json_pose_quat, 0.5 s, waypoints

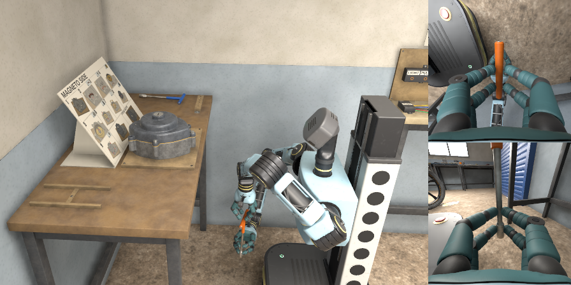R 324 -75 327, 27 96 2, 96 -27 0, 3, tips 18 -10 130, 19 10 130, -19 13 131, -19 -11 131. L 322 -73 516, 0 1 -100, 97 -25 0, 14, tips 18 16 129, 19 -14 129, -19 -14 129, -19 14 129. Base. Camera 375 1163 1520, 5 -88 -47, -100 -6 0
{"right": {"position": [0.324, -0.075, 0.327], "rotation": [0.432, -0.560, -0.423, -0.567], "gripper": 0.003, "thumb": [0.018, -0.010, 0.130], "index": [0.019, 0.010, 0.130], "middle": [-0.019, 0.013, 0.131], "ring": [-0.019, -0.011, 0.131]}, "left": {"position": [0.322, -0.073, 0.516], "rotation": [0.003, -0.790, -0.614, -0.001], "gripper": 0.014, "thumb": [0.018, 0.016, 0.129], "index": [0.019, -0.014, 0.129], "middle": [-0.019, -0.014, 0.129], "ring": [-0.019, 0.014, 0.129]}, "base": [0.000, 0.000, 0.000]}

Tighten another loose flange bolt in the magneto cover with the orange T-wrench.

{"right": {"gripper": 0.000, "thumb": [0.018, -0.001, 0.126], "index": [0.018, -0.003, 0.124], "middle": [-0.019, -0.007, 0.122], "ring": [-0.020, 0.008, 0.121]}, "left": {"position": [0.321, -0.073, 0.503], "rotation": [0.003, -0.789, -0.614, -0.001], "gripper": 0.023, "thumb": [0.018, 0.019, 0.132], "index": [0.019, -0.020, 0.131], "middle": [-0.019, -0.020, 0.131], "ring": [-0.019, 0.019, 0.131]}}
